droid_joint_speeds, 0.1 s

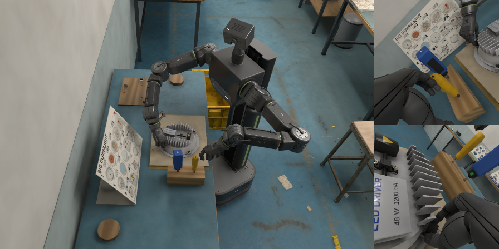R joints 75 18 -90 75 103 -52 -46, 528 46 35, 2 0 -100, -4 100 0, 9, tips 14 25 104, 13 54 106, 5 38 53, -9 36 47, -18 36 42. L joints 121 95 -113 128 87 -62 10, 417 331 190, 0 0 -100, -91 42 0, 53, tips 13 -7 104, 20 -72 105, 5 -72 105, -9 -34 55, -18 -32 50. Torso joints 687. Base. Camera 1035 1028 1410, -38 -56 -74, -86 51 5

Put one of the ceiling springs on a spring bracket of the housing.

[0.01, 0.02, 0.02, 0.04, -0.01, 0.00, -0.03, 0.88, 0.000, -0.011, 0.001, 0.004, 0.014, 0.001, 0.000, 0.000, 0.000, 0.000, 0.000, 0.000, 0.000, 0.000, 0.000, 0.00, 0.00, 0.00, 0.00, 0.00, 0.00, 0.00, 0.34, 0.000, 0.000, 0.000, 0.000, 0.000, 0.000, 0.000, 0.000, 0.000, 0.000, 0.000, 0.000, 0.000, 0.000, 0.000, 0.000, 0.000, 0.000, 0.00]
